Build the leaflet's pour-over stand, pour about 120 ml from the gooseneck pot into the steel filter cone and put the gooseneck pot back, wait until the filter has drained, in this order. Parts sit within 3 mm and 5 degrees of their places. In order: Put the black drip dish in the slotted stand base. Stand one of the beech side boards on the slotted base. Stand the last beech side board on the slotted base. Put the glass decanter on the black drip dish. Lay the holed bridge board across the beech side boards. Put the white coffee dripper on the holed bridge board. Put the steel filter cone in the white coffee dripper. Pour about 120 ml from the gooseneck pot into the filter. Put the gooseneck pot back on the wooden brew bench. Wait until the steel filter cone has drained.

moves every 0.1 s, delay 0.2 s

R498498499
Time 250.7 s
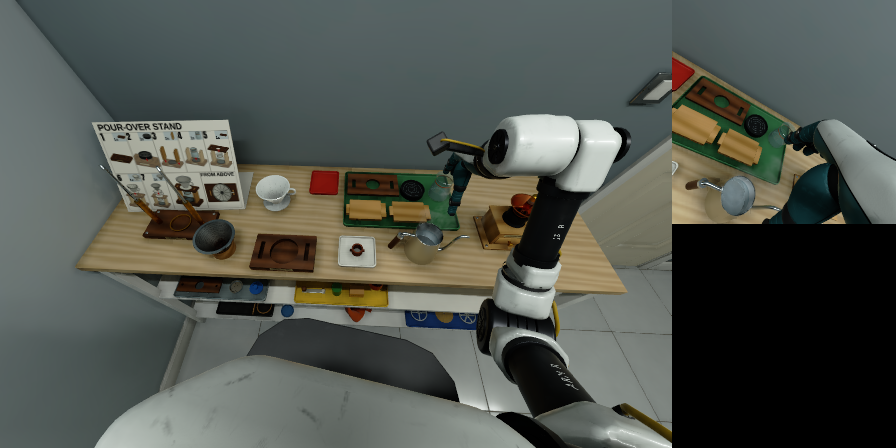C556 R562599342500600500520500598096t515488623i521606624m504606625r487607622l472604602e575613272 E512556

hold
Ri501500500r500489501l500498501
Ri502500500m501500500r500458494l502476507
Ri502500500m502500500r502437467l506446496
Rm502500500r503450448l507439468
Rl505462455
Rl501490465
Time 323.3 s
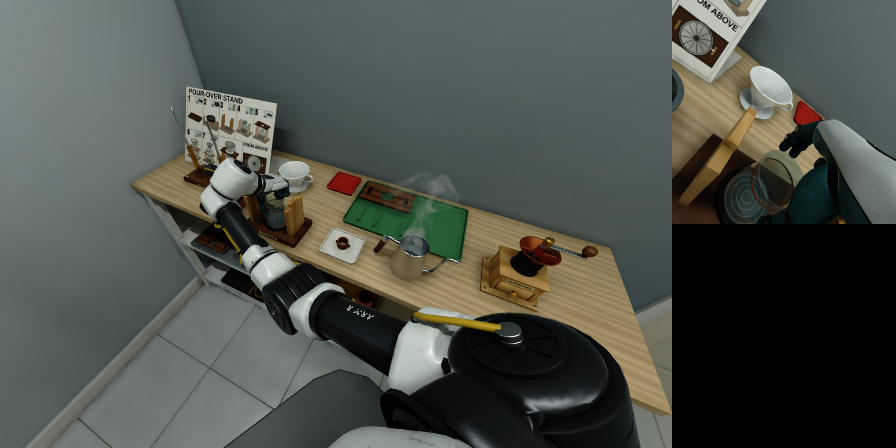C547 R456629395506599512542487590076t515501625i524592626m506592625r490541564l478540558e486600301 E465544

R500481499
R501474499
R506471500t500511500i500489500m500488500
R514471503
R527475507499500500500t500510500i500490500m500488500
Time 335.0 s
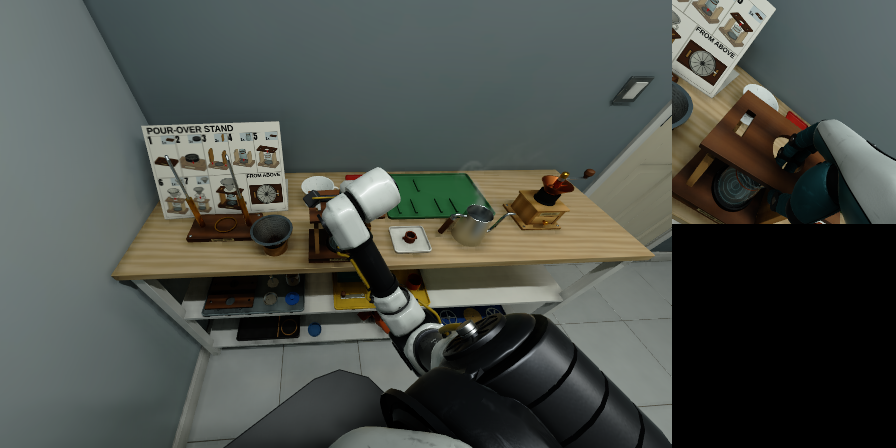C547 R510609363498599516489484598020t514528624i524563625m506564626r490543556l478542551e546626292 E465544

hold
hold
hold
hold
hold
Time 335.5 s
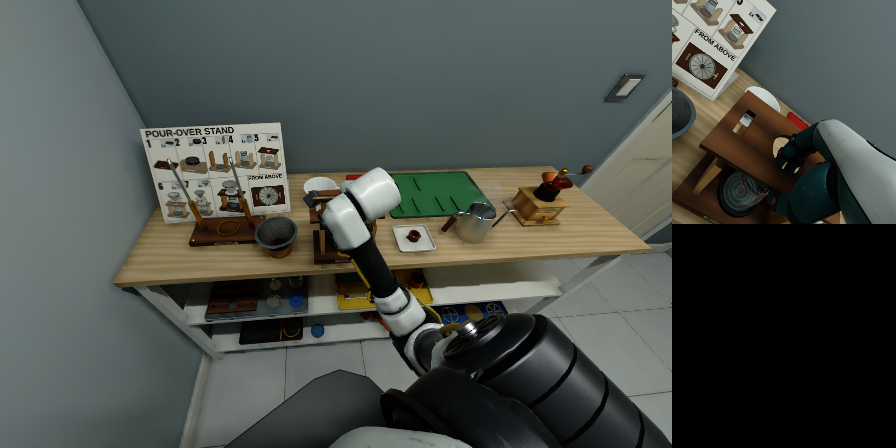C547 R510609363498599516489484598020t514528624i524563625m506564626r490543556l478542551e546626292 E465544

hold
hold
hold
hold
R500502499
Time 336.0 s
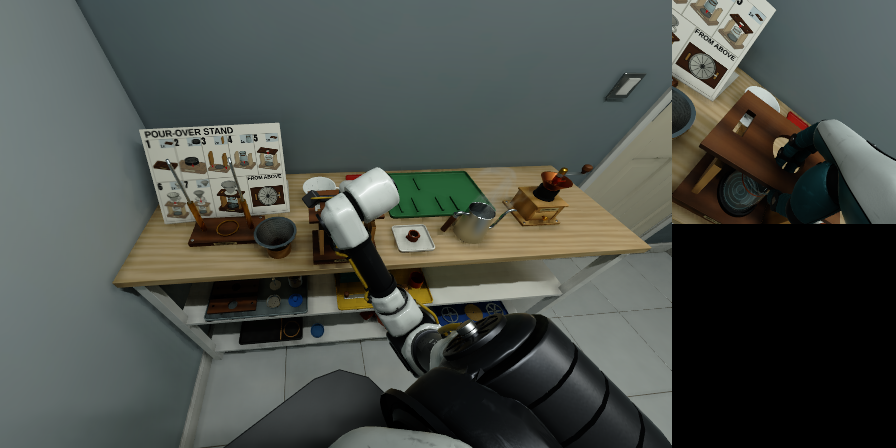C547 R510609363498599516489484598020t514528624i524563625m506564626r490543556l478542551e544627292 E465544

R501507498501500501500
R502513499502501501500
R503515499502501501500
R503514499502501501500
R502511499t503521493
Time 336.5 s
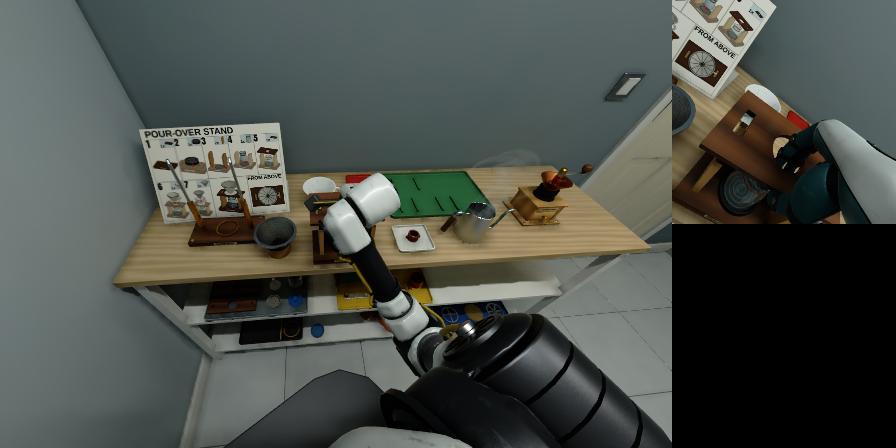C547 R511612363498599517489483598020t514528624i524563625m506564626r490543556l478542551e548627289 E465544

R501508499
R499505499
R499502500
R498500502
R499498503499500500500
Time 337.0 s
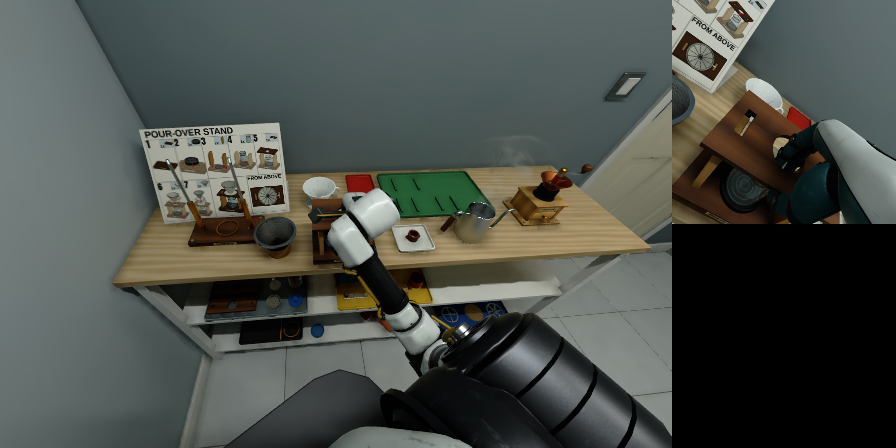C547 R512618363497598518491482598020t515528624i524564626m506564626r490543556l478542551e553628284 E465544

R499498503496500500500
R499498502494500499500
R499499500492500499500
R499499499493500499500
R499500499494500499500
